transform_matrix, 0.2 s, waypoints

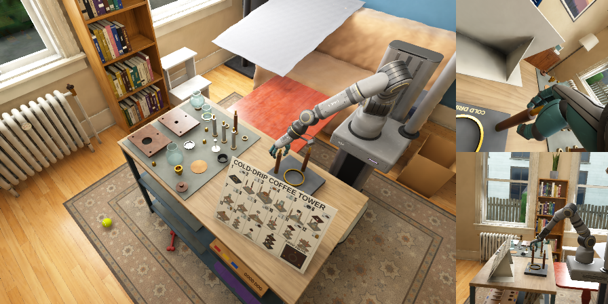R 453 -201 152, -1 1 -100, 84 -55 -1, 31, tips 13 17 105, 18 62 105, 3 61 105. Base. Camera 1162 181 1063, -47 -46 -75, -70 72 -1
matrix: 0.547 0.837 -0.013 0.453 0.837 -0.547 0.006 -0.201 -0.002 -0.014 -1.000 0.152; gripper: 0.031; thumb: 0.013 0.017 0.105; index: 0.018 0.062 0.105; middle: 0.003 0.061 0.105
base: 0.000 0.000 0.000

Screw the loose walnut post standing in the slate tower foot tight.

matrix: 0.040 0.999 -0.002 0.456 0.999 -0.040 0.002 -0.201 0.002 -0.002 -1.000 0.154; thumb: 0.013 0.018 0.105; middle: 0.004 0.061 0.105
